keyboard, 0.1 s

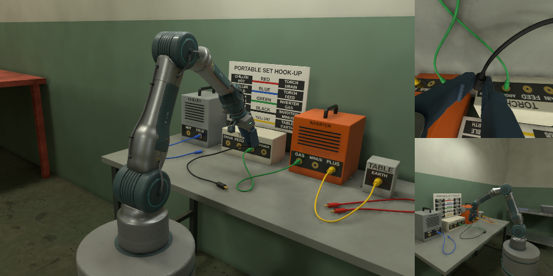R 196 427 1354, 41 87 27, -52 -2 85, 19. Base. Camera 1405, 1 29 96, 100 -2 0

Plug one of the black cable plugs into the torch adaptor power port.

> d4 f4 w7 q4 x18
